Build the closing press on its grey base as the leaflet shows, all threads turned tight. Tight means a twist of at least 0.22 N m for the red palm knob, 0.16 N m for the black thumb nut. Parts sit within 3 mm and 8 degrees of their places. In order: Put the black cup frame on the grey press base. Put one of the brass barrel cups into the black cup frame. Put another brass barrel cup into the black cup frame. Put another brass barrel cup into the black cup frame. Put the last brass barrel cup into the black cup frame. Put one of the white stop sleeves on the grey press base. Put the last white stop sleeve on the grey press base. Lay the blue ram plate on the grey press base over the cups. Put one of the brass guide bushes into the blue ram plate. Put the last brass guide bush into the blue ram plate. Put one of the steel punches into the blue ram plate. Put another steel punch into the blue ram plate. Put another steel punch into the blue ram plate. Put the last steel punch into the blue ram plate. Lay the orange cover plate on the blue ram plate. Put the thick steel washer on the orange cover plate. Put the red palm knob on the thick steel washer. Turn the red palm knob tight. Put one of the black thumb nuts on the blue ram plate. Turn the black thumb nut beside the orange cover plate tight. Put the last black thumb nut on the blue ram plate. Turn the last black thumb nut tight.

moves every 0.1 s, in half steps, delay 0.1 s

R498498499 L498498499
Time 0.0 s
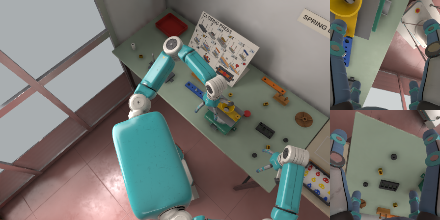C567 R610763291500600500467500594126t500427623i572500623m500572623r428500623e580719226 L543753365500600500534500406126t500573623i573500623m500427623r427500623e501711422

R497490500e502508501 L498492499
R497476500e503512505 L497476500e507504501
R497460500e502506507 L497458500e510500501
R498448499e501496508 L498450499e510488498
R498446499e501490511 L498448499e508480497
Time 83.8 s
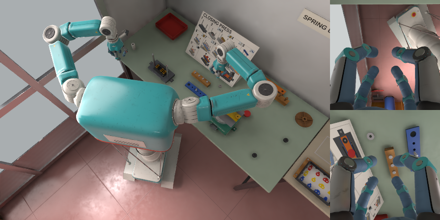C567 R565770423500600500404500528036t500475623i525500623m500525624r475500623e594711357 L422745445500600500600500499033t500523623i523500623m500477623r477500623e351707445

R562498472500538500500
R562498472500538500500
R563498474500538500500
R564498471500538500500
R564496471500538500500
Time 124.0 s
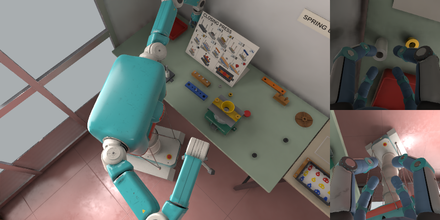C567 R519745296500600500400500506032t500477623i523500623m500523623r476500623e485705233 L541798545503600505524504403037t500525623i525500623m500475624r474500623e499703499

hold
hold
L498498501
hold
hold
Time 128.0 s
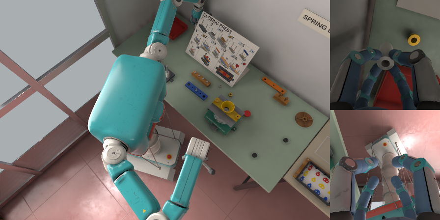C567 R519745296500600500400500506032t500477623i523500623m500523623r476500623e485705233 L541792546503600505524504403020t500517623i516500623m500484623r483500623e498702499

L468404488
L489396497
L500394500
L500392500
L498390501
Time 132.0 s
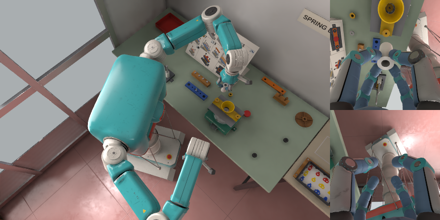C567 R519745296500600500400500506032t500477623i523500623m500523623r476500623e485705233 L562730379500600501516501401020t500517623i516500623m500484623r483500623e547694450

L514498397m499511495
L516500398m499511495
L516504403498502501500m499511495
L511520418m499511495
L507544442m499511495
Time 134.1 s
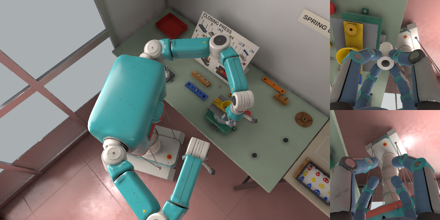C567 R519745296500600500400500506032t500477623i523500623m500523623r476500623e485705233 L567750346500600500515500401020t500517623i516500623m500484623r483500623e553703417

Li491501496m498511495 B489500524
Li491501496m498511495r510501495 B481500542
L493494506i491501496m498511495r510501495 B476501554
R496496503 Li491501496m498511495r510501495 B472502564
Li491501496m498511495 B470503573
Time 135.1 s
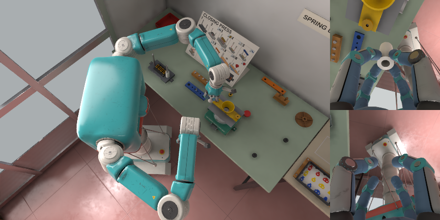C567 R513745320500600500403500478032t500477623i523500623m500523623r476500623e501705252 L545750382500600500542500409020t500517623i516500623m500484623r483500623e510703447

L502500498i491501496m498511495r510501495 B499511523
R500500498 L502498496i491501496m498511495r510501495 B500512519
Li491501496m498511495r510501496 B499513523
L494494499i491501496m498511495r510501496 B498514530
Li491501496m498511495r510501496 B498515542
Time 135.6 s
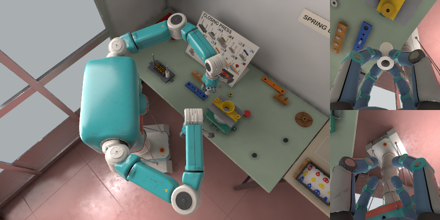C567 R517745326500600500405500470032t500477623i523500623m500523623r476500623e508705256 L544750391500600500549500413020t500517623i516500623m500484623r483500623e504703451

L500498502i491501496m498511495r510501495 B498516550
Li491501496m498511495r510501495 B498518556
Li491501496m498511495r510501495 B498519562
Li491501496m498511495r510501496 B498522565
R501498503 L499498502i491501496m498511495r510501496 B497524567
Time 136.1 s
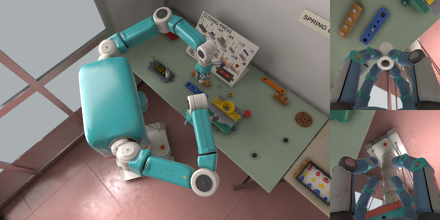C567 R522745343500600500412500452032t500477623i523500623m500523623r476500623e528705272 L536750411500600500565500424020t500517623i516500623m500484623r483500623e486703463

Li491501496m498511495r510501496 B497527571
Li491501496m498511495r510501495 B497529575
L499498502i491501496m498511495r510501495 B497532576
Li491501496m498511495r510501495 B496535574
Li491501496m498511495r510501496 B496538573
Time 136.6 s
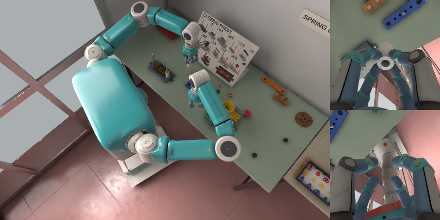C567 R526745369500600500430500429032t500477623i523500623m500523623r476500623e551706303 L519750438500600500584500446020t500517623i516500623m500484623r483500623e456703474

Li491501496m498511495r510501496 B496542571
R499498502 Li491501496m498511495r510501496 B496544570
Li491501496m498511495r510501495 B496548561
Li491501496m498511495r510501495 B496551552
Li491501496m498511495r510501495 B496554554
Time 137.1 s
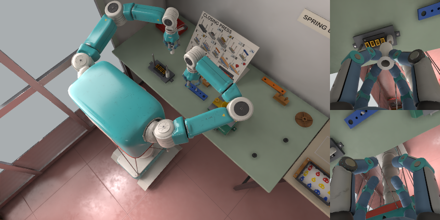C567 R521745397500600500454500411032t500477623i523500623m500523623r476500623e565706341 L495750461500600500596500473020t500517623i516500623m500484623r483500623e424703476

Li491501496m498511495r510501496 B497555559
Li491501496m498511495r510501496 B498557565
L497498502i491501496m498511495r510501496 B501559560
Li491501496m498511495r510501495 B503561550
Li491501496m498511495r510501495 B506562527
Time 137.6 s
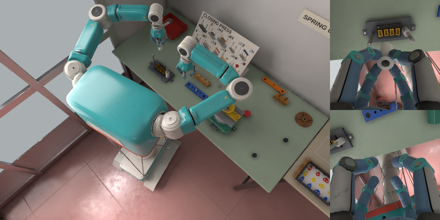C567 R514745412500600500472500404032t500477623i523500623m500523623r476500623e567705366 L475750469500600500600500493020t500517623i516500623m500484623r483500623e403703471

L504498498i491501496m498511495r510501495 B508564499
R503496492 Li491501496m498511495r510501496 B507565489
Li491501496m498511495r510501496
R498496494 Li491501496m498511495r510501496
Li491501496m498511495r510501495
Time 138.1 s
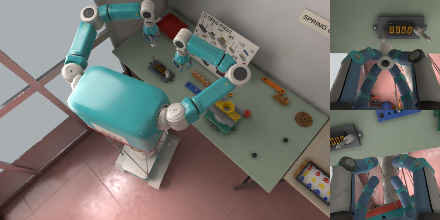C567 R511745418500600500478500403032t500477623i523500623m500523623r476500623e568705375 L469750474500600500600500499020t500517623i516500623m500484623r483500623e397703471

Li491501496m498511495r510501495
R495496503 Li491501496m498510495r510501495
Li491501496m498511495r510501496
Li491501496m498511495r510501496
Li491501496m498510495r510501496
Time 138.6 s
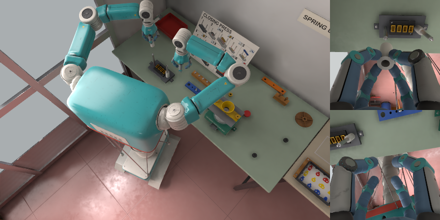C567 R510745420500600500480500402032t500477623i523500623m500523623r476500623e567705379 L466750475500600500600500501020t500517623i516500623m500484623r483500623e394703470

Li491501496m498510495r510501495
Li491501496m498510495r510501495
L489506501i491501496m498510495r510501495 B501500502
L466526498503498503500i491501496m498510495r510501496
R500498496 L458540495506496504500i491501496m498510495r510501496
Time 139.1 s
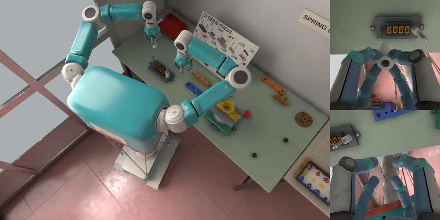C567 R511745417500600500477500403032t500477623i523500623m500523623r476500623e567705374 L470751473500600500600500497020t500517623i516500623m500484623r483500623e397703471

R502494490500502500500 L479544487t500492496i491501496m498510495r510501496
R505498496500502500500 L499550498501500502500i491501496m498510495r510501495
L502548499i491501495m498510495r510501495
L495536498i491501496m498511496r510501496
R496496500 L493518499i491501496m498511496r510501496
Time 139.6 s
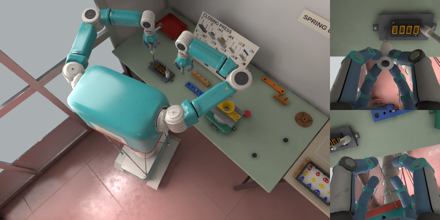C567 R513745416500600500475500403032t500477623i523500623m500523623r476500623e568705372 L466764472498600503600502498020t500517623i516500623m500484623r483500623e394709473

R495498504500498500500 L494502501500498500500i491501496m498511495r510501495
Li491501496m498511495r510501495
Li491501496m498511495r510501496
L499498498i491501496m498511495r510501496
L498504501i491501496m498511495r510501496
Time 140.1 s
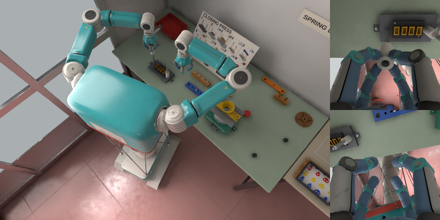C567 R512745417500600500476500403032t500477623i523500623m500523623r476500623e567705373 L465766473498600503600502499020t500517623i516500623m500484623r483500623e393710474

L497510504501500502500i491501496m498511495r510501496
L499512503i491501496m498511495r510501495
L500510500i491501496m498511495r510501495
Li491501496m498511495r510501495
Li491501496m498511495r510501496
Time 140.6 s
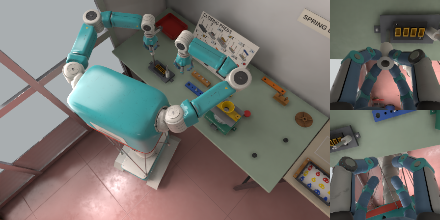C567 R512745417500600500476500403032t500477623i523500623m500523623r476500623e567705373 L465769474497600503600503499020t500517623i516500623m500484623r483500623e394712474

Li491501496m498511495r510501496
Li491501496m498511495r510501496
Li491501496m498511495r510501495
Li491501496m498511495r510501495
L500496496i491501496m498511495r510501495
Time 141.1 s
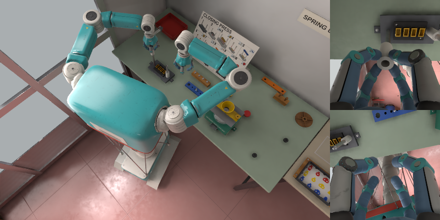C567 R512745417500600500476500403032t500477623i523500623m500523623r476500623e567705373 L465769474497600503600503499020t500517623i516500623m500484623r483500623e394712474

L501496493i491501496m498511495r510501496
Li491501496m498511495r510501496
Li491501496m498511495r510501496
Li491501496m498511495r510501495
Li491501496m498511495r510501495
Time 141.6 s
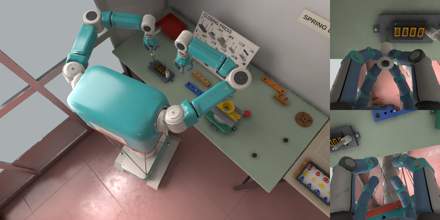C567 R512745417500600500476500403032t500477623i523500623m500523623r476500623e567705373 L465769473497600503600503499020t500517623i516500623m500484623r483500623e394712474

Li491501496m498511495r510501495
Li491501496m498511495r510501496
L499498498499500498500t500493497i491501496m498511495r510501496
Li491501496m498511495r510501496
L500510500i491501496m498511495
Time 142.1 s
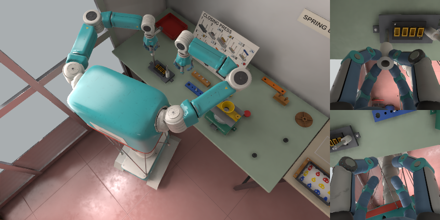C567 R512745417500600500476500403032t500477623i523500623m500523623r476500623e567705373 L465769473498600503600502499020t500517623i516500623m500484623r483500623e394712474

L500534500i491501496m498511494r510501495
L499556498i491501496m498511494r510501495
L499562498i491501496m498511495r510501495
L499562498i491501496m498511495
L499562498i491501496m498511495r510501496
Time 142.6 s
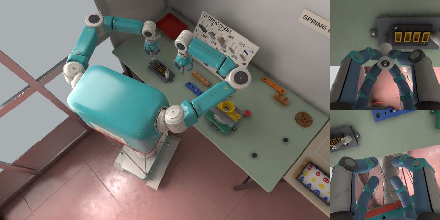C567 R512745417500600500476500403032t500477623i523500623m500523623r476500623e567705373 L465783473497600502600503499020t500517623i516500623m500484623r483500623e394720474

L499564498i491501496m498511495r510501496
L499564498t500494497i493501497m498509496r509501496
L499552498i493501497m498509496r509501496
L501526497t500493497i493501497m498510496r509501496
L499504498i492501497m498510496r509501496
